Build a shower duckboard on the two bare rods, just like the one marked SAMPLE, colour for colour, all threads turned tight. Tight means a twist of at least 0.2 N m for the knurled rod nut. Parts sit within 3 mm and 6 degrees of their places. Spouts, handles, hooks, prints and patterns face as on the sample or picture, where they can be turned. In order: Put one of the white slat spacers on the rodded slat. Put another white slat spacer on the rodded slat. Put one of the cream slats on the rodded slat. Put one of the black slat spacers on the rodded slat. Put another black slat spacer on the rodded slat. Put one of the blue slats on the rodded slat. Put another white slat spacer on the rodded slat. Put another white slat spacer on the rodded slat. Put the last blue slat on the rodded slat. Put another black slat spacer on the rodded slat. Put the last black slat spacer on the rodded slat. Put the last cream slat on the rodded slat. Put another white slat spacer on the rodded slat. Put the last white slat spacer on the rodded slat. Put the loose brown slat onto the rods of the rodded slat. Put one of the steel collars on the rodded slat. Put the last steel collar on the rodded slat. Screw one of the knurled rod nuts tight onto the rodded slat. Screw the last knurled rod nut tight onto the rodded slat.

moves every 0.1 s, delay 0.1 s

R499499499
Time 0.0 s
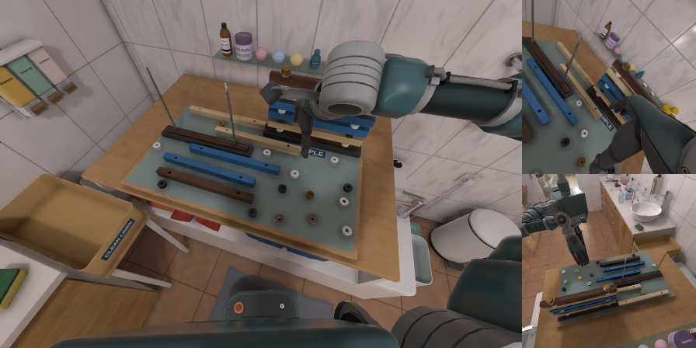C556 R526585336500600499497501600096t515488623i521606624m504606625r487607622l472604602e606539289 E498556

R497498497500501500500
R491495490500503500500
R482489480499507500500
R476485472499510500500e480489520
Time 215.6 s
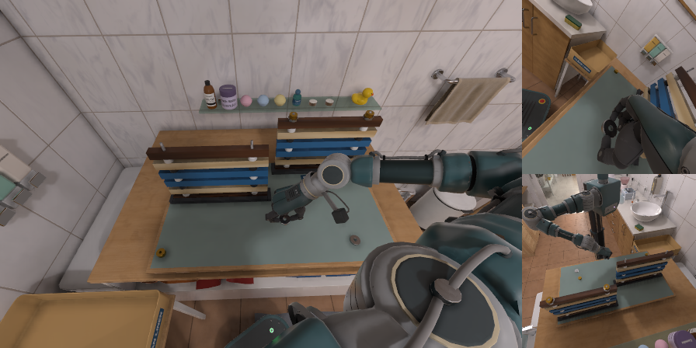C550 R513630320500600500401500488017t517525606i517569608m506545565r490541558l478541552e606555299 E468550

R454471517500501501500
R454471518500502501500
R454471517
R454471517
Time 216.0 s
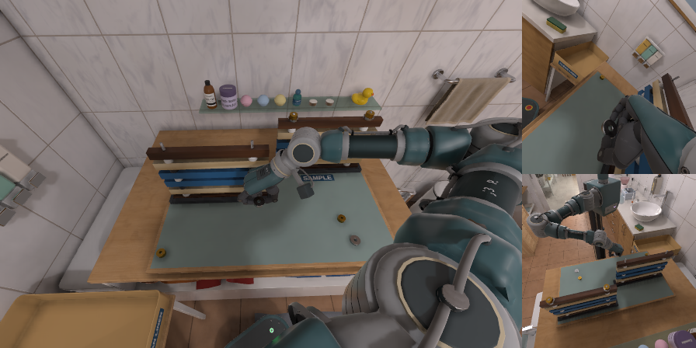C550 R495618327500600500400500490017t517525606i517569608m506545565r490541558l478541552e594556314 E468550

R455471518501501500500
R455471519501502500500
R455471519
R455472519e459483523
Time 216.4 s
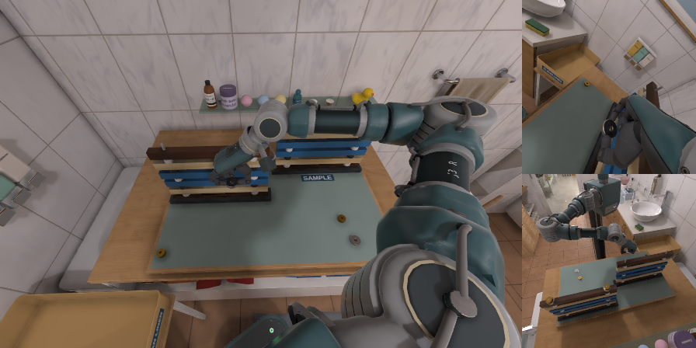C550 R477607335500600500400500492017t517525606i517569608m506545565r490541558l478541552e578554327 E468550

R455472519500501500500
R455472520
R455473519500502501500
R455474520501502501500
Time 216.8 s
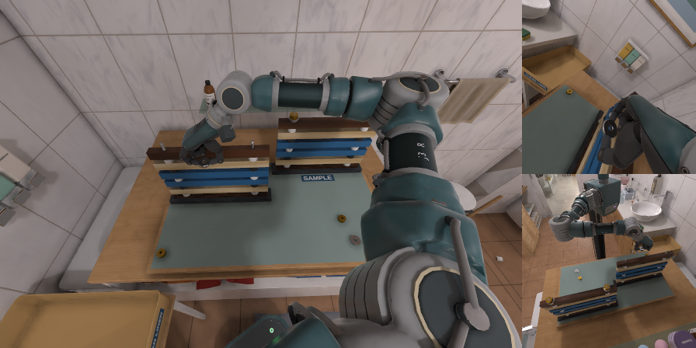C550 R459596344501600499400501493017t517525606i517569608m506545565r490541558l478541552e560547334 E468550

R455475520
R455478521501501500500e453488507
R456482521500502500500
R461490519
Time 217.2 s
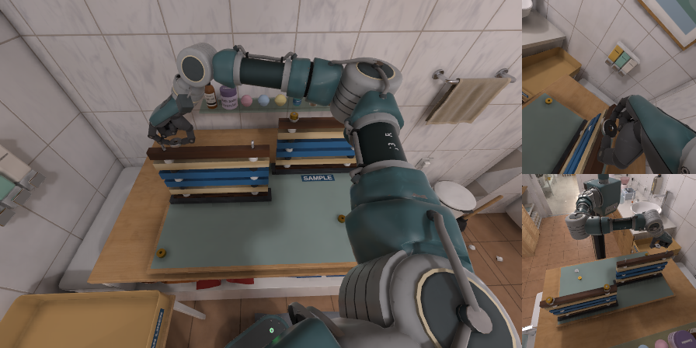C550 R440586353500600500400500495017t517525606i517569608m506545565r490541558l478541552e540543337 E468550

R469499516
R480507511501501500500
R489509505
R496506501
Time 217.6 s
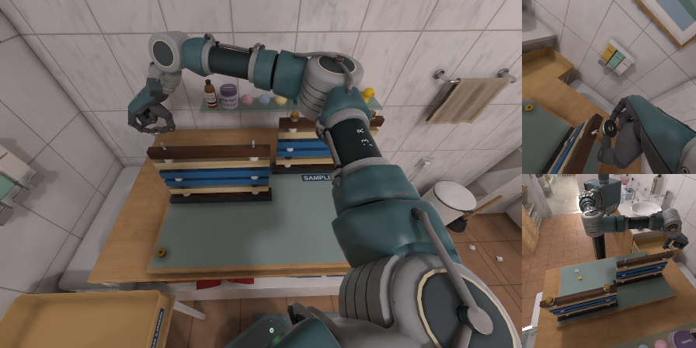C550 R429586359500600499400500497017t517525606i517569608m506545565r490541558l478541552e530544338 E468550

R499503499
R500500498
hold
hold
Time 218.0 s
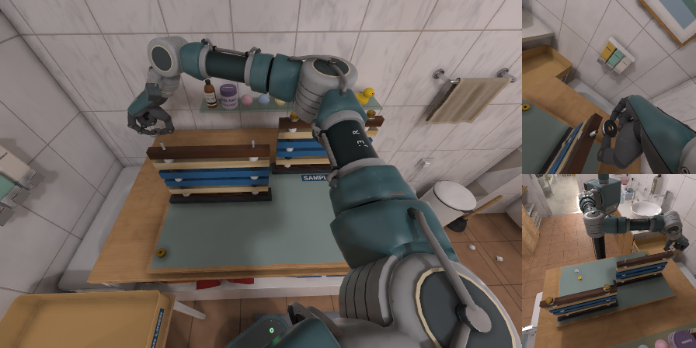C550 R428587360500600500400500497017t517525606i517569608m506545565r490541558l478541552e530544338 E468550

hold
R500499497
hold
R500499497
hold
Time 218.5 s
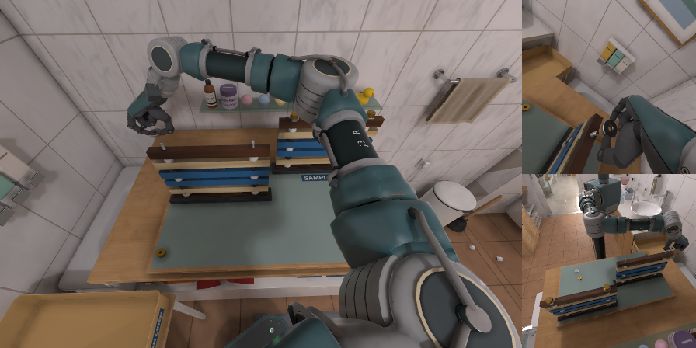C550 R429587359500600500400500497017t517525606i517569608m506545565r490541558l478541552e530544338 E468550

R500499498
hold
R501501496
R504504493
R505507492
R505507493t501503500r500501499
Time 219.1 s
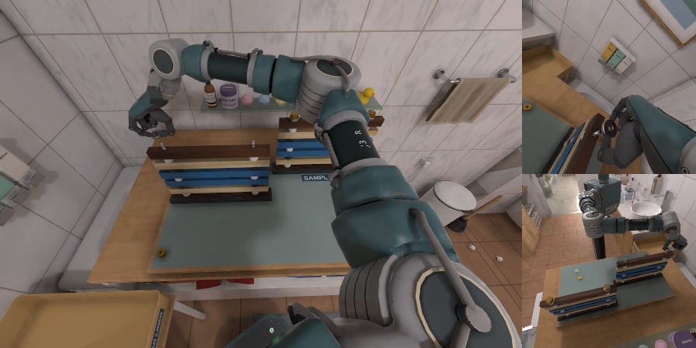C550 R430589358500600500400500497017t517525606i517569608m506545565r490541558l478541552e532545338 E468550

R503507495
R501505497
R500504498
R499504498
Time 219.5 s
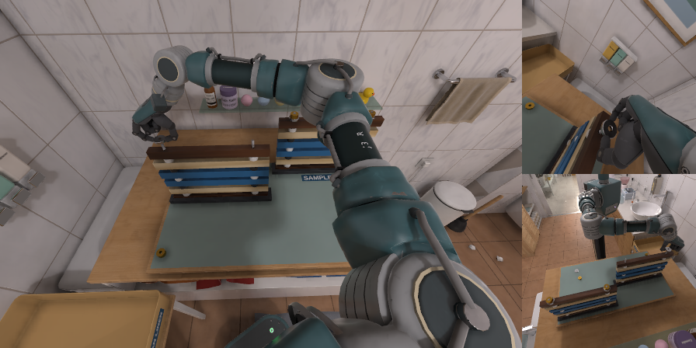C550 R431591357500600500400500497017t518524607i517568608m506545565r490542557l478541552e533546338 E468550

R500507498
R500509498e500502500
R500511498
R500511498
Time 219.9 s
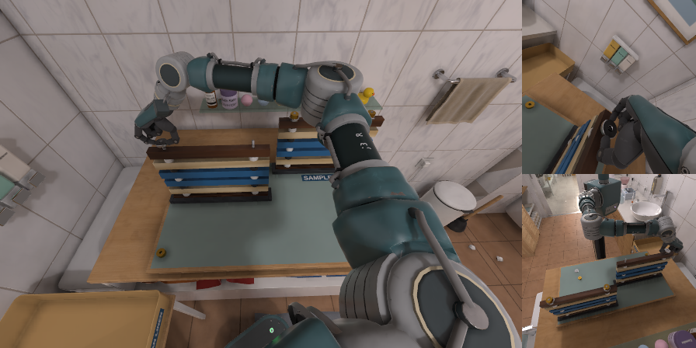C550 R431595357500600500400500497017t518524607i517568608m506545565r490542557l478541552e533547338 E468550

R500511498
R500509498
R500505498
hold
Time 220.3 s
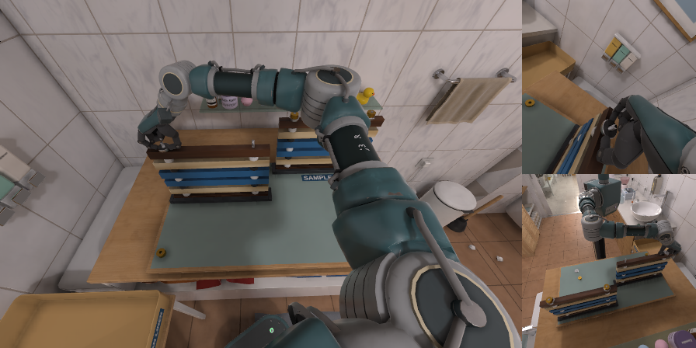C550 R431599357500600500400500497017t518524607i517568608m506545565r490542557l478541552e533549338 E468550

hold
Rt500503499i501496498
Rt500501500i500499500
Rt500499500i500501500
Rt500498500i500501500
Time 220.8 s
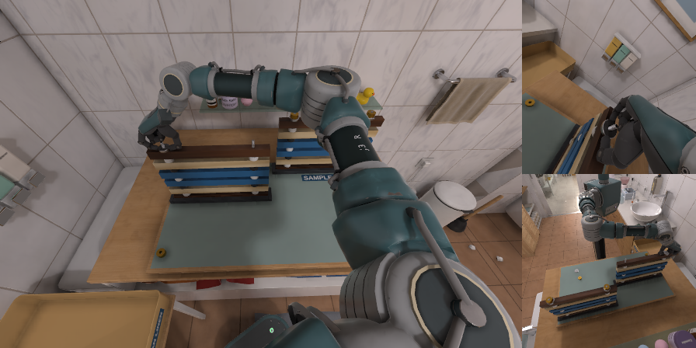C550 R431599357500600500400500497018t518524607i517569608m506545565r490542557l478541552e533549338 E468550

Rt500498500i500502500
R499500499t500497500i500502500
Rt499495500i499505500m500500502r500499501l500500501
Rt499497500m500499505r500500502
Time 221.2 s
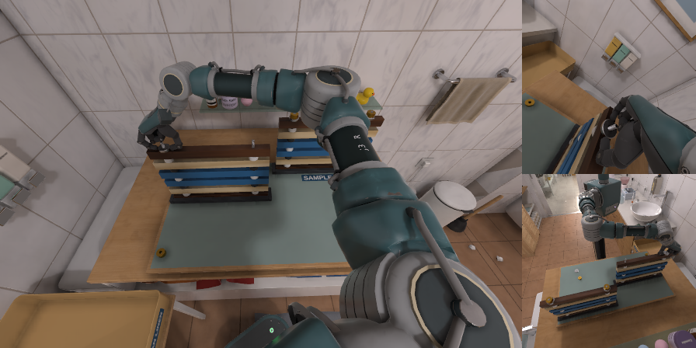C550 R431599357500600500400500497023t518520607i517572608m506545565r490542557l478541552e533549338 E468550

Ri499504500m500500506r500499506l501497503
Rm500500506l501497504
Rm500500503r500500504
Ri500501500m500500503r500500502
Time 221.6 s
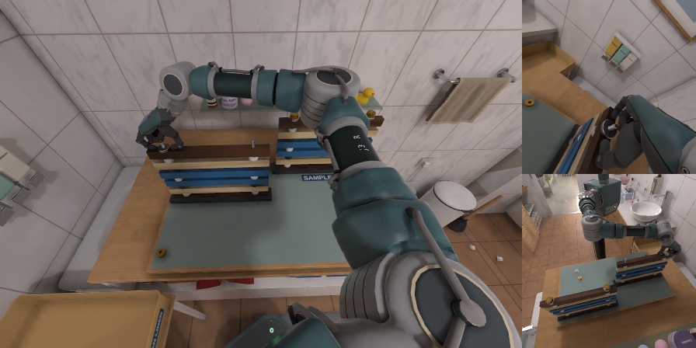C550 R431599357500600500400500497026t517518607i516576608m506544572r490541563l479538557e533549338 E468550

R501498497t499500499m500500503r500500502l500500501
R507487495m500500503
R516476491500498500500m500499502r500500502l501501501
R531476485500496501500i500499500r500499501l501501501
R543486479500494500500m500500499e543496496
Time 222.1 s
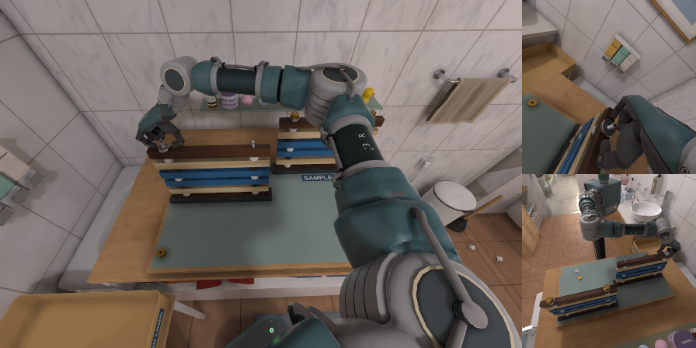C550 R435593355500600500400500495026t516518606i516576608m506543576r490541566l479538558e540546338 E468550

R551498478500494500500l500500501e549499493
R551505478500494500500l500500501
R551512479500495500500
R550515480500496499500
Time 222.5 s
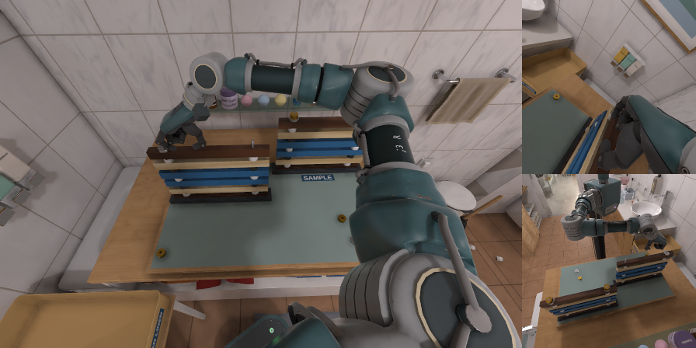C550 R455593347499600501401499487026t516518606i516575608m506544575r490540566l479539559e561548334 E468550

R550518481499497499500
R550520483499497499500
R550521484
R550522485500498500500
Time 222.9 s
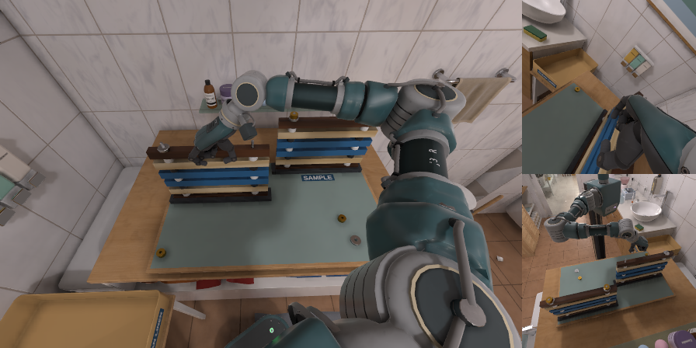C550 R476600340500600500402500483026t516518606i516575608m506544575r490540566l479539559e580553325 E468550

R549523485
R549523486500498499500
R549524486
R549525487
